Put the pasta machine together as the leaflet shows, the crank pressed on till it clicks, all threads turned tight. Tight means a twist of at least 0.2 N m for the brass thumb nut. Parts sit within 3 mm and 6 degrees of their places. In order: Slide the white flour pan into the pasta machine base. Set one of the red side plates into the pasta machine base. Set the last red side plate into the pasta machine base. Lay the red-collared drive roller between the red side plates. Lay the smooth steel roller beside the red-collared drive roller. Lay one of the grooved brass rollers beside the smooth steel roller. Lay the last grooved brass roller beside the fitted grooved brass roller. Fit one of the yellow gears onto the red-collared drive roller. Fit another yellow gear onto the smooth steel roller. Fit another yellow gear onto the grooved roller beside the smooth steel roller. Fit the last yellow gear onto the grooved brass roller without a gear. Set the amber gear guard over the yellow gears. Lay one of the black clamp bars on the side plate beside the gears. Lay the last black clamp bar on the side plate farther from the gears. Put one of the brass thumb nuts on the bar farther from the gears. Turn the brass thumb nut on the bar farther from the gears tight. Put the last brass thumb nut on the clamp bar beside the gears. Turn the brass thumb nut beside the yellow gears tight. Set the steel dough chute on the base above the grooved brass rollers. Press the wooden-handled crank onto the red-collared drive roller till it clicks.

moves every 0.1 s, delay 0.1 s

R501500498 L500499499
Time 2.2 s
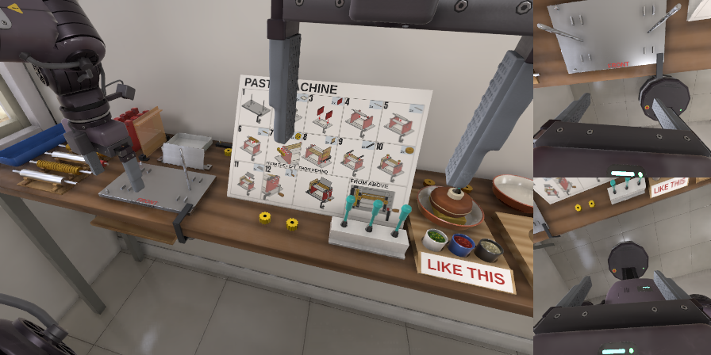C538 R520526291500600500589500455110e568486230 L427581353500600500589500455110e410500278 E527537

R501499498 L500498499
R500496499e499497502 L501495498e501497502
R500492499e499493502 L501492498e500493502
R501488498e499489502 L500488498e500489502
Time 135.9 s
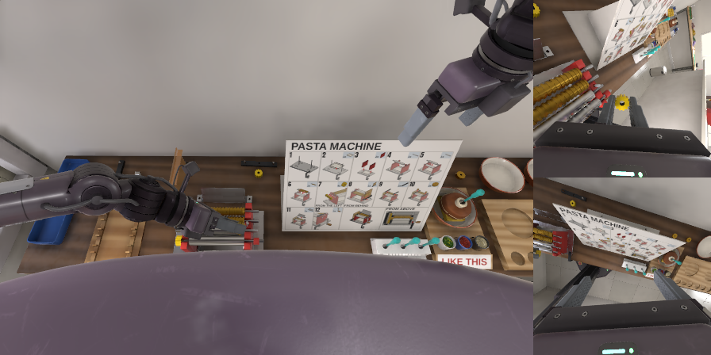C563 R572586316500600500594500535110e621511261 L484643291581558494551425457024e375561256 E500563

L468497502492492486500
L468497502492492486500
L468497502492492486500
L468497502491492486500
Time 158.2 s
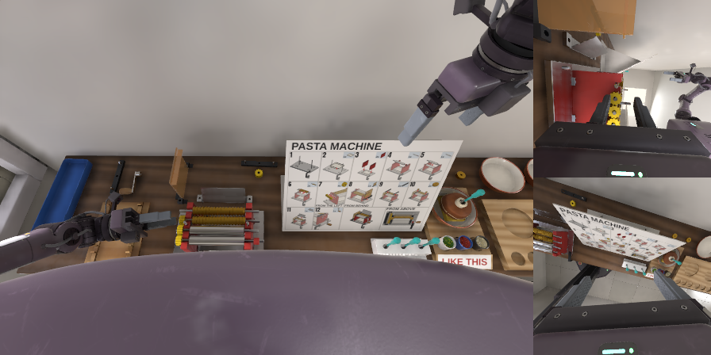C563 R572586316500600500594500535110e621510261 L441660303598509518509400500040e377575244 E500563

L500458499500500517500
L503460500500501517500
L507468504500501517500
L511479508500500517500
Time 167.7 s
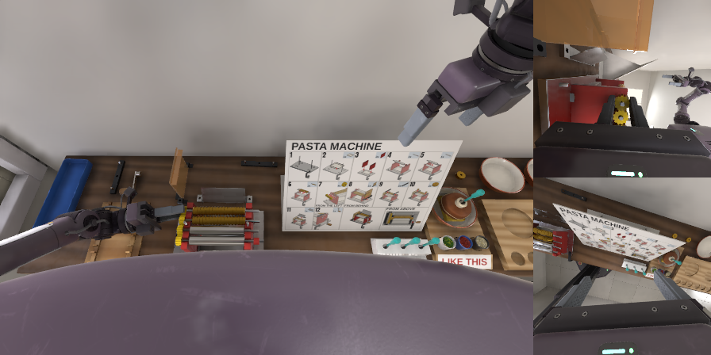C563 R572586316500600500594500535110e621511261 L448666309598500519500400500024e386590250 E500563

hold
hold
hold
hold
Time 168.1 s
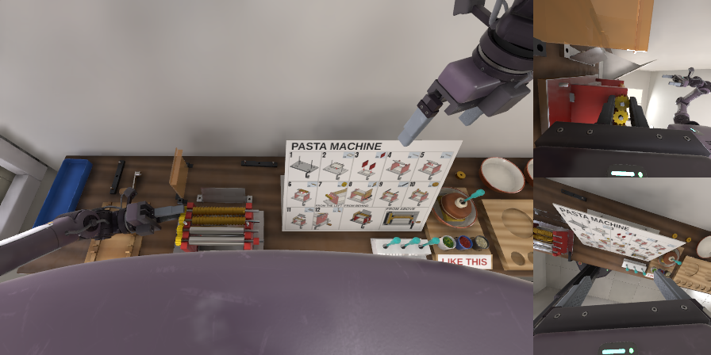C563 R572586316500600500594500535110e621511261 L448666309598500518500400500024e386590250 E500563

hold
hold
L500499499
hold
hold
L500500499
hold
L500499499500500500512
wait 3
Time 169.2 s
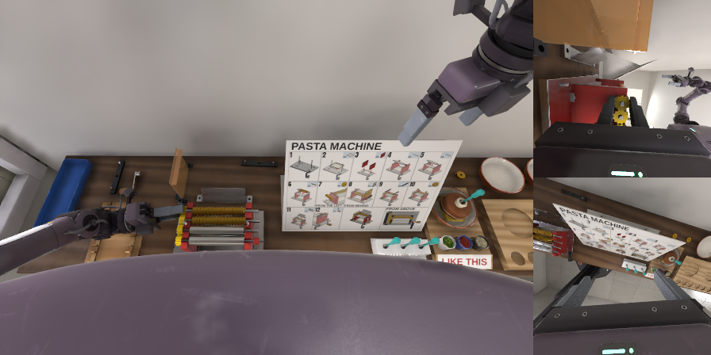C563 R572586316500600500594500535110e621511261 L447666309598500519500400500028e386590250 E500563

hold
hold
L499499499
L492499499
L484499499500500501488
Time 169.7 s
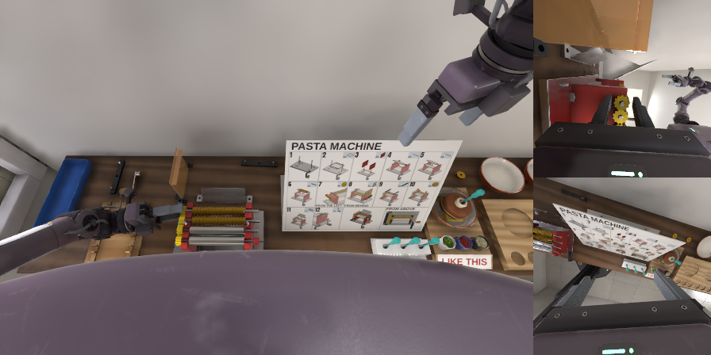C563 R572586316500600500594500535110e621511261 L447666309598500518500400500036e386590251 E500563

L483495499500500504500
L487491499499501508500
L493487498499502513500
L498484498499502516500
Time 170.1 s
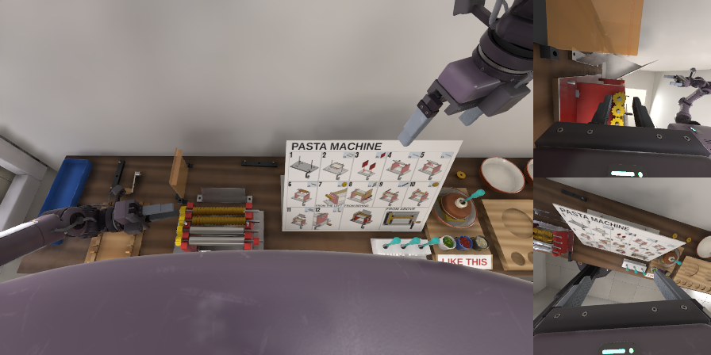C563 R572586316500600500594500535110e621511260 L440663309598509518509400501028e381582249 E500563

L499483498499501517500
L500483498498501517500
L500482499498502517500
L499482500499502517500
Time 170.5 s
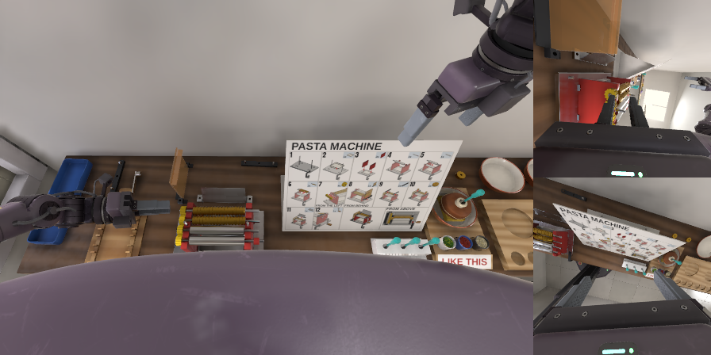C563 R572586316500600500594500535110e621510261 L440656309593535515535406503024e374566245 E500563

L498485502499502517500
L499489505498502517500
L499494511498502517500
L499498516499502517500
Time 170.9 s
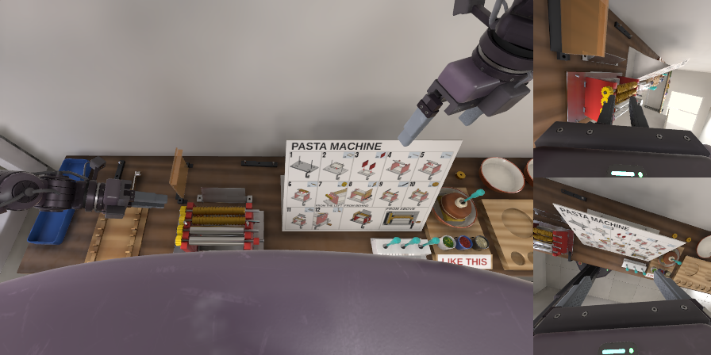C563 R572586316500600500594500535110e621510261 L439651311581558511558419504024e373558244 E500563

L500501518499502517500
L499501519499502518500
L499501519498502518500
L498500519498501517500
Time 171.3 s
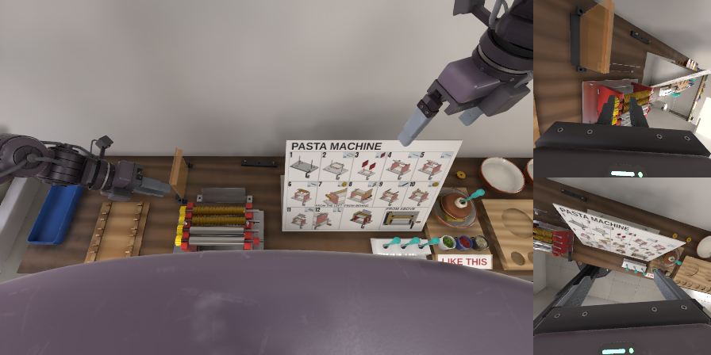C563 R572586316500600500594500535110e621510261 L438651319562578508578437503024e374564250 E500563

L498500519499501517500
L498500519499502517500
L498500519498502517500
L498500519498501518500e517512535
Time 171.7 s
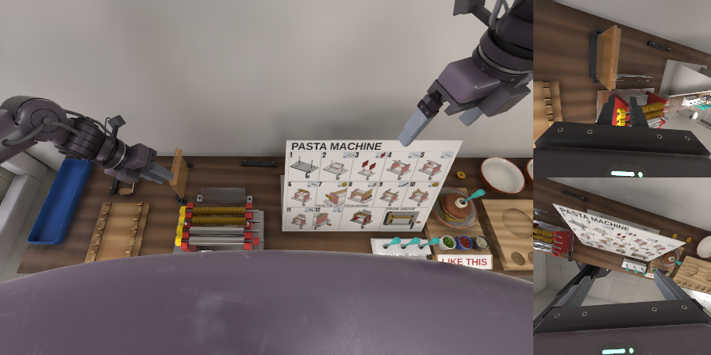C563 R572586316500600500594500535110e621511260 L437651328540591504591459503024e379571262 E500563

L498500519499502518500e518505537
L498499519499502517500e520501538
L498499518499501517500e522498538
L498499517499501517500e523494537
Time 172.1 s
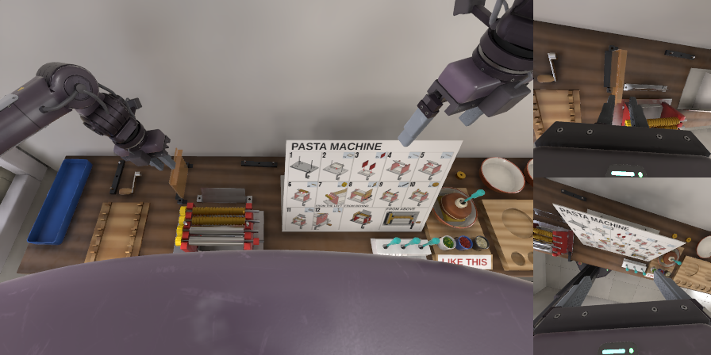C563 R572586316500600500594500535110e621511260 L435652337515599501599485501024e387572277 E500563

L498504512499501512500e518495527
L499508505499501506500e511498515
L499506500
L499502499
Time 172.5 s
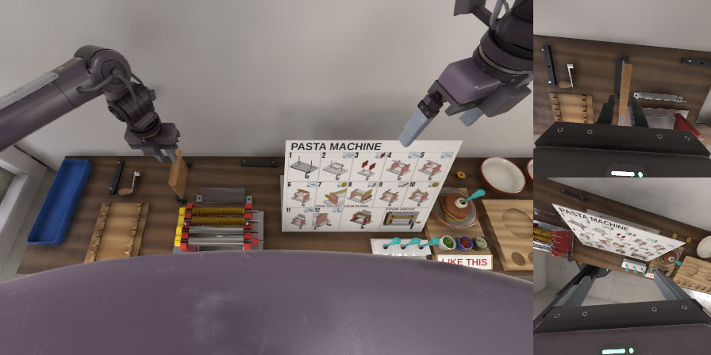C563 R572586316500600500594500535110e620511260 L434654342500600499600500500024e392570284 E500563

hold
hold
L501507499e502499502
L502514498501500500500e502498503
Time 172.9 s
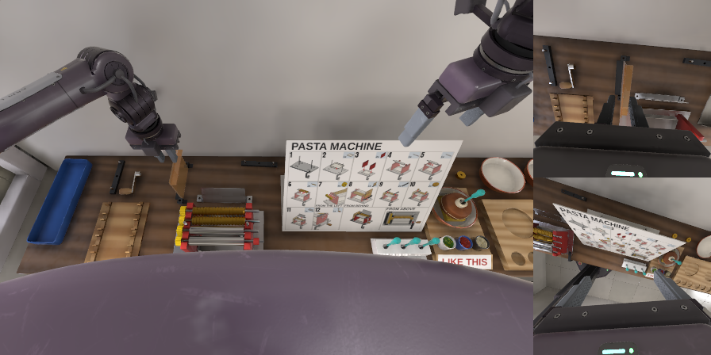C563 R572586316500600500594500535110e621510260 L434654342500600500600500500024e392570285 E500563

L501514498e503499504
L500512498e503499504
L500511498e503499504
L500509498e503499504
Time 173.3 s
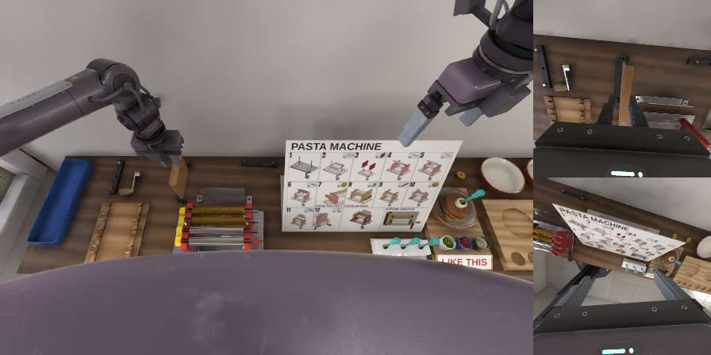C563 R572586316500600500594500535110e621511260 L435661341500600500600500500024e392569285 E500563

L500504499e503500503
hold
L500500499
L500500499500500500476
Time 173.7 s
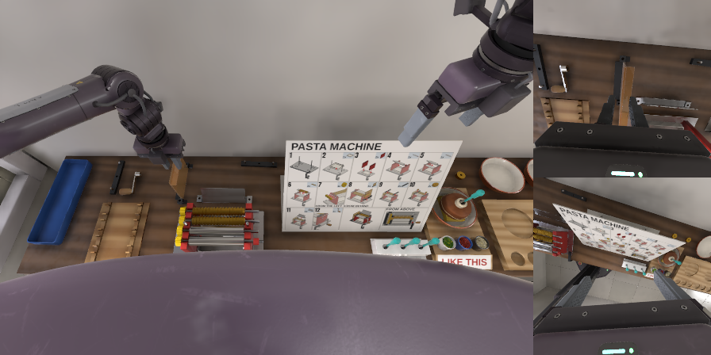C563 R572586316500600500594500535110e621511260 L435663341500600500600500500024e393569286 E500563

hold
hold
hold
hold
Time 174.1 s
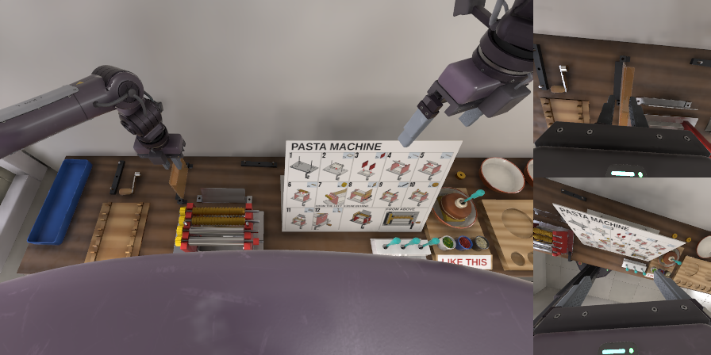C563 R572586316500600500594500535110e621511260 L435663341500600500600500500010e393569286 E500563

hold
L500498499
L500491499
L499483497e497490501
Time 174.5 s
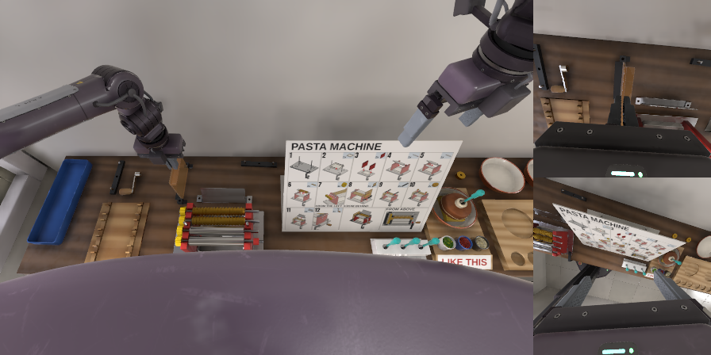C563 R572586316500600500594500535110e621511260 L435662341500600500600500500003e393569286 E500563

L497478491e493485498
L495477484e489483493
L495482470e484482486
L496488458e481487478
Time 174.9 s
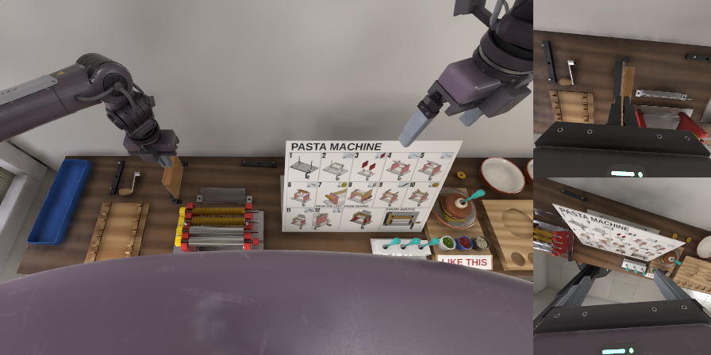C563 R572586315500600500594500535110e621511260 L433653334500600500600500500003e387561281 E500563

L497491453
L498493452
L498494452
L499495453
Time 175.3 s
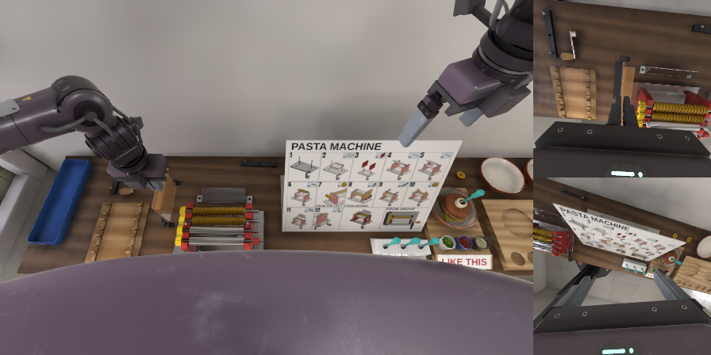C563 R572586316500600500594500535110e621511260 L432650314500600501600500500003e379558268 E500563

L502498456
L505503462
L508509478
L510512493499499500500
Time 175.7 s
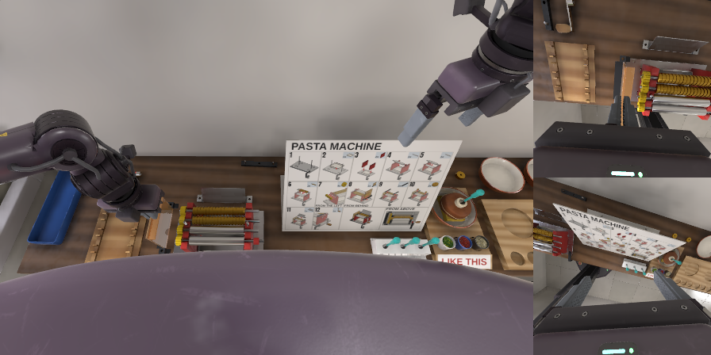C563 R572586316500600500594500535110e621511261 L434651299500600501600500500003e376558261 E500563

L508508499
L503502500500500500500
L500499499
hold
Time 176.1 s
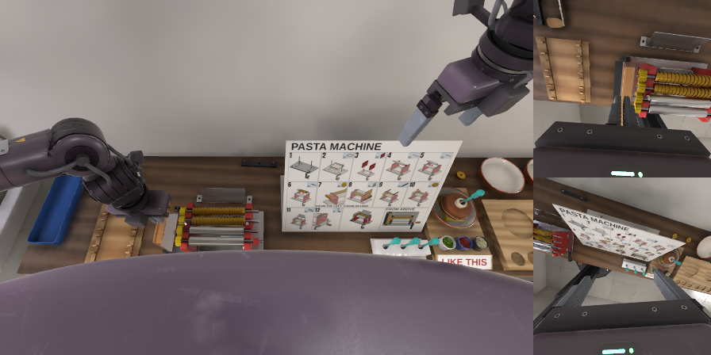C563 R572586316500600500594500535110e621511260 L436654298500600500600500500003e377559263 E500563

hold
hold
L501500500
L504501500
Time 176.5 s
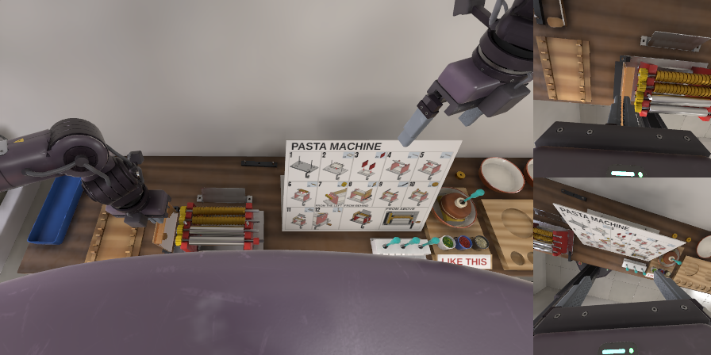C563 R572586316500600500594500535110e621511261 L436654299500600500600500500003e377559263 E500563

L505501499
L505501498
L505501498
L505501498
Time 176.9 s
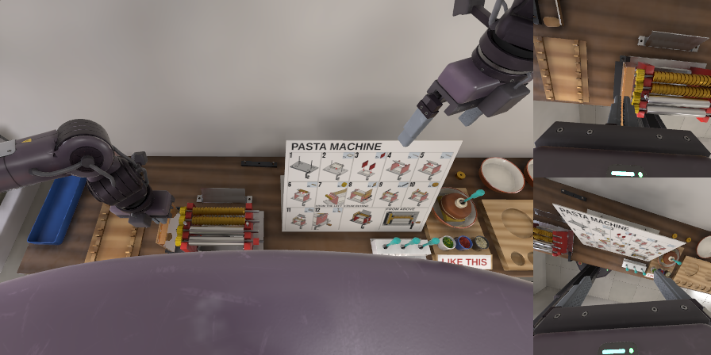C563 R572586316500600500594500535110e621511260 L438655298500600500600500500003e378561265 E500563

L505501499
L505501499
L505501499
L505501499
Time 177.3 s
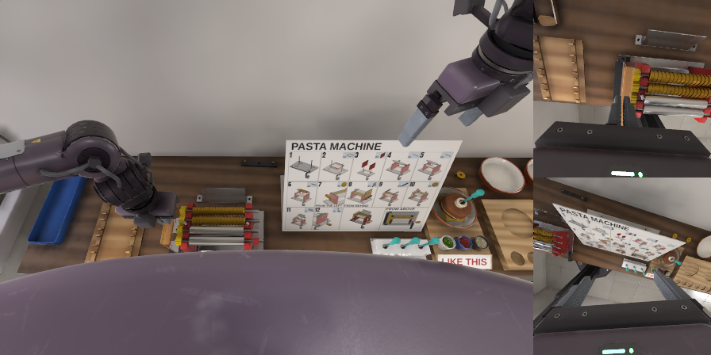C563 R572586316500600500594500535110e621511260 L440655298500600500600500500003e379562267 E500563

L505501498e503500507
L504502498e503499507
L503502500
L503502501499500499500
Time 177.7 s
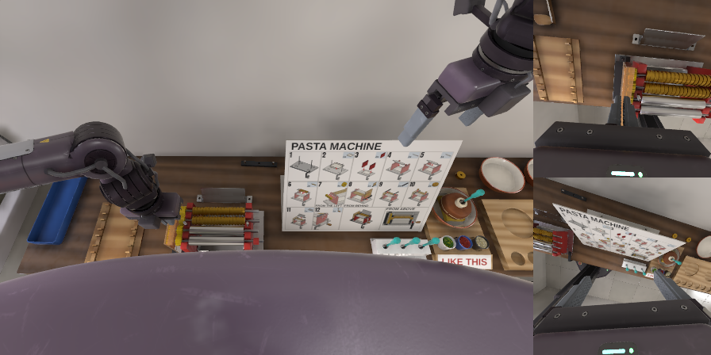C563 R572586316500600500594500535110e621511260 L442656298500600500600500500003e380562269 E500563

L501501500
L498500498
L496500497
L499500497
